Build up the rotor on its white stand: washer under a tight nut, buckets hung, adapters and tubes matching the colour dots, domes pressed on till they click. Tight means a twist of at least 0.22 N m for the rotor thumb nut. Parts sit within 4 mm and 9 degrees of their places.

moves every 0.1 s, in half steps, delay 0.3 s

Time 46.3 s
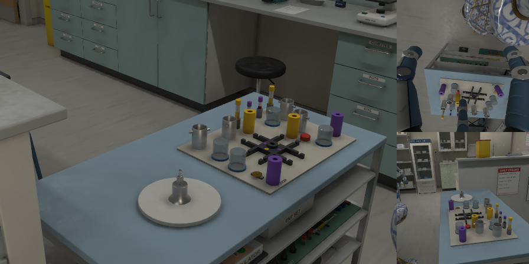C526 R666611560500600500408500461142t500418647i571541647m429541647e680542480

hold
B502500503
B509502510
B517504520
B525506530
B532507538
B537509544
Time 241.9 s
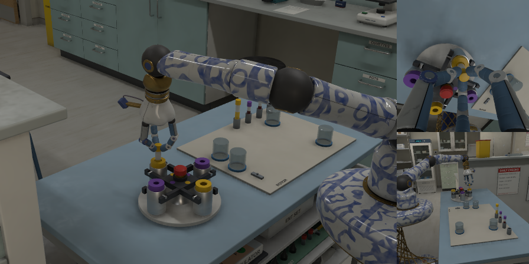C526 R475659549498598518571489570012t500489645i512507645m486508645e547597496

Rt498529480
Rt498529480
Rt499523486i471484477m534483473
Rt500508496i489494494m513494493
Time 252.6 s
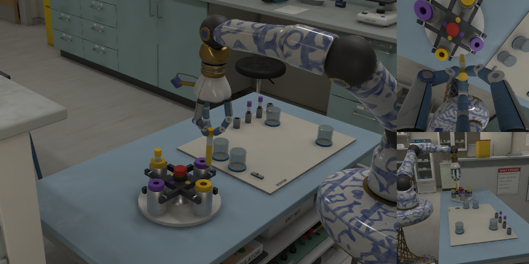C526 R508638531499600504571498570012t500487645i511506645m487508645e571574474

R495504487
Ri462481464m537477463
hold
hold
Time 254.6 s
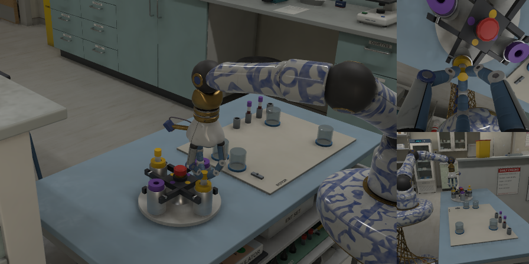C526 R505660521500600502571499570013t500486645i512507646m486508646e568583469

Rt500499500i501500500m499500500
Rt500499500i501501500m499500500
Rt500498499i501500499m499500499
Rt500498499i501501499m499501499
Rt500493500i506504500m495503500
Rt500493502i507504501m494503501
Rm496502501
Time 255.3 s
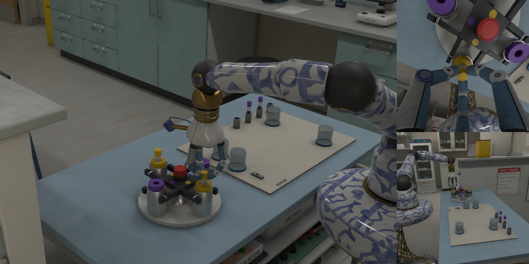C526 R505660521500600502571499570018t500483645i514508645m484509645e568583469

hold
hold
hold
R500486500
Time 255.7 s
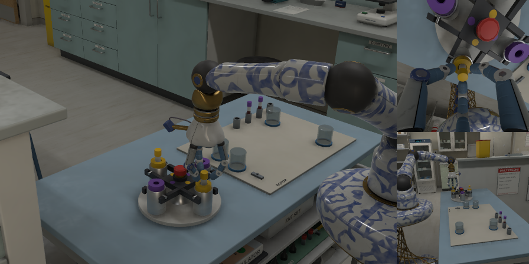C526 R505660521500600502571499570031t500477647i520512646m479512646e568583469

R501472503t500499500m499501500
R507466519
R513468537
R525476565502500501500
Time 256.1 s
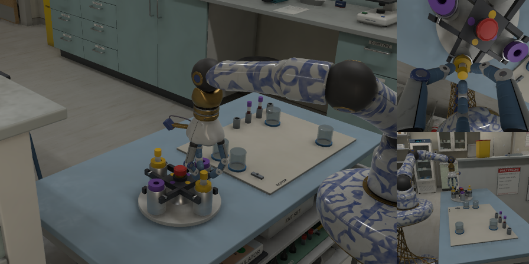C526 R505657522500600502571499570032t500476647i521512646m479512646e569582469

R533484589e487486532
R536490601502500501500
R537496604
R537498604504500500500
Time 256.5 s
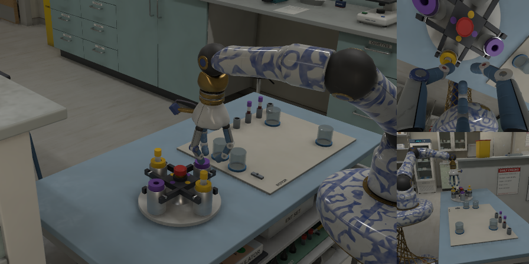C526 R510652535499600503571499570033t500476647i521512646m479512646e568577475

R537500604e476496551
R537500604504500502500e475498557
R537502604e477496562
R539502605504500502500e477498567
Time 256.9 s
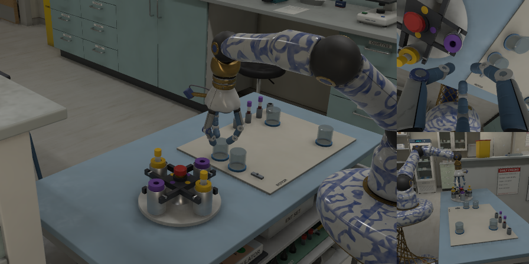C526 R519651558499600504571498570033t500476647i521512646m478512646e563575486

R537504604e480502570
R538506602504500500500e483504574
R538506602e485506575
R537504604504500502500e487510578
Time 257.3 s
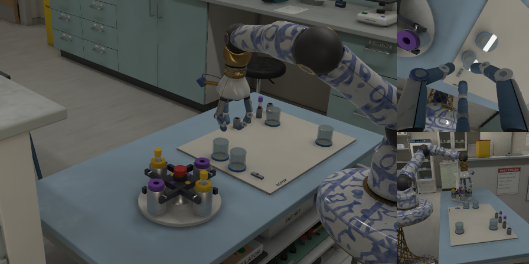C526 R527652581498600506571498570033t500476647i521512646m478512646e558574502

R537506604e490512582
R538508602504500502500e494516583
R538510602e499518586
R537508604504500502500e505520588
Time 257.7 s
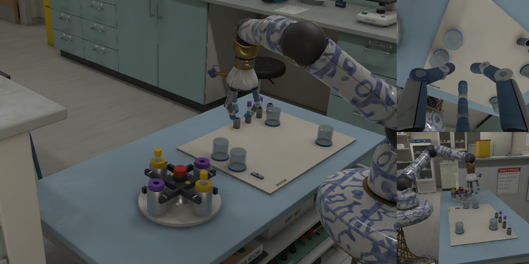C526 R536653603497600507571497570033t500476647i521512646m478512646e555576520

R539508605504500502500e509524588
R537510604504500502500e514530588
R538510602504500502500
R538510602505500503500
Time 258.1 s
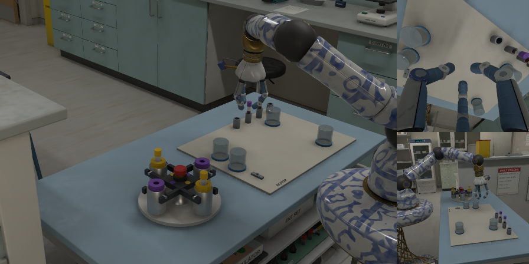C526 R545655626497600508571496570033t500476647i521512646m478512646e556581540

R537512604
R535514603
R534514600504500502500
R532514591
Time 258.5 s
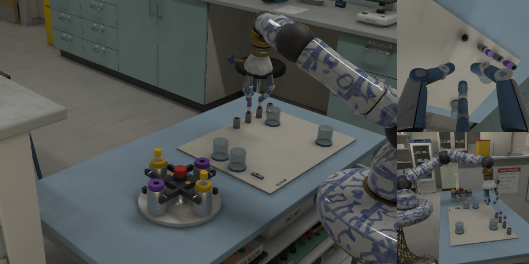C526 R553658649496599510571495570033t500476647i521512646m478512646e562589561

R526514576503500504500
R517512552503500504500
R510510531
R502504514
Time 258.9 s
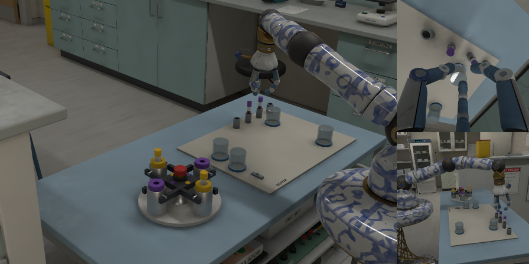C526 R561661668496599511571495570033t500476647i521512646m478512646e576600581

hold
R498500499502500501500
R498500499
hold
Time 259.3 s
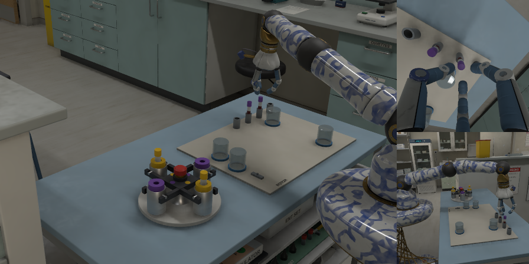C526 R562662673495599512571495570033t500476647i521512646m478512646e581603585

R500500500
R498508499
R498516499
R500528500
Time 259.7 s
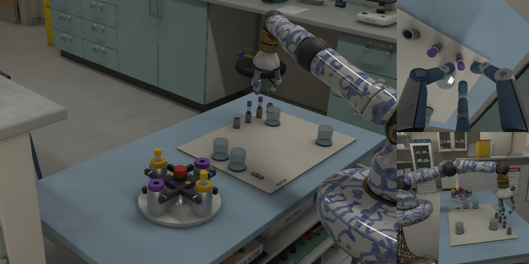C526 R562662673495599512571495570033t500476647i521512646m478512646e580603584

R500534500e489518499
R500526500
R500516500
R500506500
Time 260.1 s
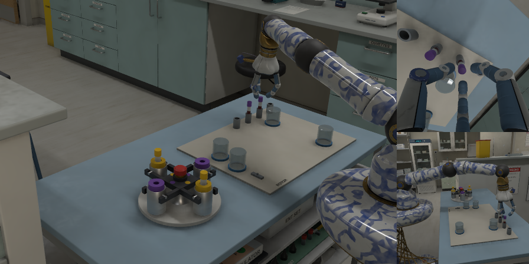C526 R562668673495599512571495570033t500476647i521512646m478512646e578605584

hold
hold
Rt500503500i498499500m502499500
Rt500505500i496498500m504498500
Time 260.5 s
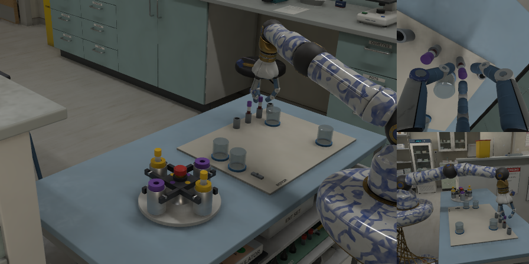C526 R562670673495599512571495570033t500476647i521512646m478512646e578606584

Rt500505500
Rt500505500i496498500m504498500
Rt500505500i496498500m504498500
Rt500505500i496498500m504498500
Rt500505500i496498500m504498500
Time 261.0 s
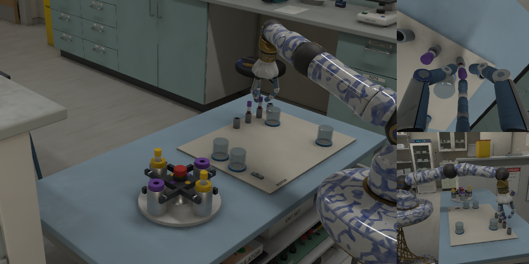C526 R562670673495599512571495570024t500481647i517510646m482511646e578606584

Rt500505500i496498500m504497500
Rt500505500i496497500m504497500
Rt500506497i492495496m508495496
Rt500519488i476486483m524486483
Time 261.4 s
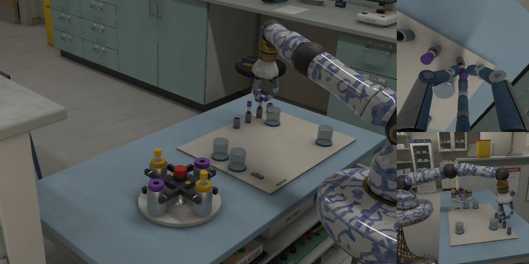C526 R562670673495599512571495570014t500487647i513508647m486508647e578606584

Rt500530478i465479467m536479467
Rt500531476i463479463m537478463
Ri463479463m537478463
Rt500530477
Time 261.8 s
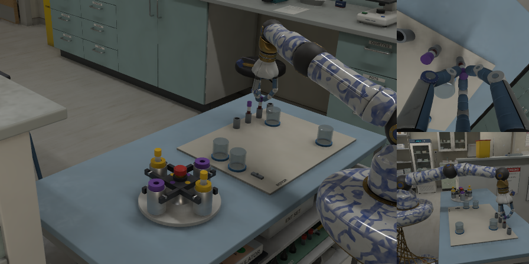C526 R562670673495599512571495570010t500489646i511507646m488508646e578606584

Rm537477463
hold
R500498500
R500486500
R500468500
R500444500
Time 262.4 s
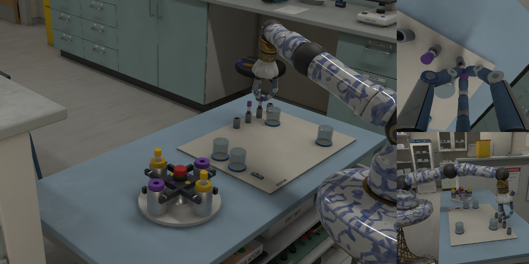C526 R562670673495599512571495570009t500490645i511507645m488508646e578606584

R497428496
R487428476
R474436452
R461448428e439446427
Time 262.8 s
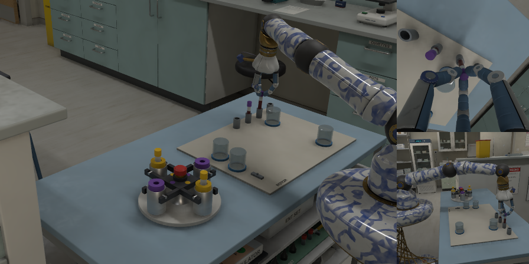C526 R562661673495599513571495570009t500490645i511507645m488508646e580602584

R453460413
R449468407
R448474404
R448480404e459466410
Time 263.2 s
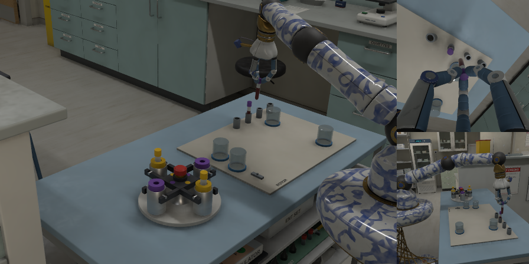C526 R555648661494599513571495570009t500490645i511507645m488508646e569590569

R447484402e463474410
R445486401i462480463m537477462e470476413
R446488404e478480416
R446492404
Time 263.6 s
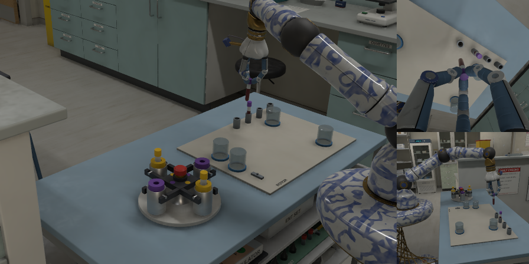C526 R543643641494599513571495570009t500490645i511507645m488508646e560581549

R447492402
R447492402496500498500
R448494404e494496429
R448496404e494500429
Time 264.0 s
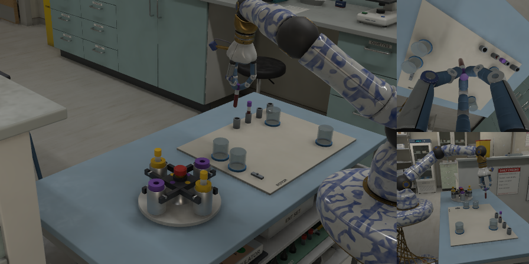C526 R531641619495599513571495570009t500490645i511507645m488508646e556577530

R446496404e498500430
R446496404e502502435
R448498404e503504437
R448500404e503506442
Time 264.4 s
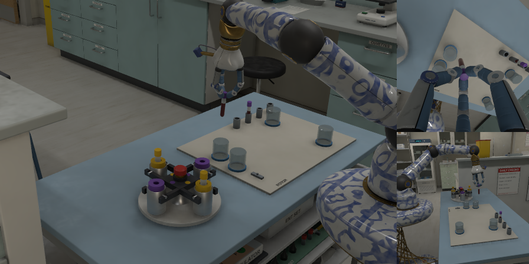C526 R519639598495599512571495570009t500490645i511507645m488508646e555576513

R446500404e503508446
R446500404e503512451
R448502404
R448502404t500529479m537476462
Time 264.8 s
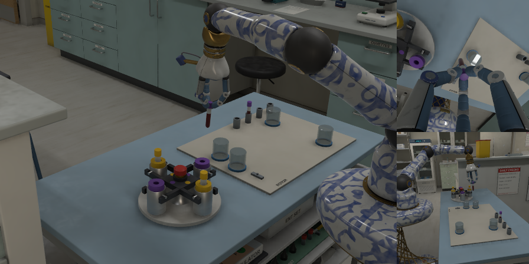C526 R507639577495599512571495570009t500490645i511507645m488508646e556577500

R448502404498500499500
R448504404e498522468
R448508404e496524471
R448508404e495524478
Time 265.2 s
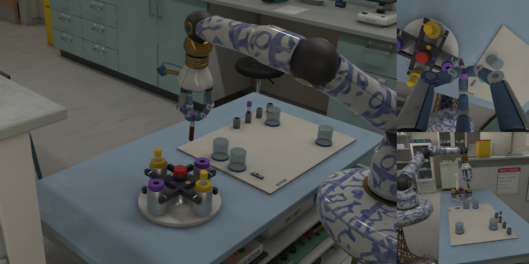C526 R495639556496599512571495570009t500490645i511507645m488508646e557580491

R449510407497500501500e492526483
R455512417e490526489
R463514429
R474514452
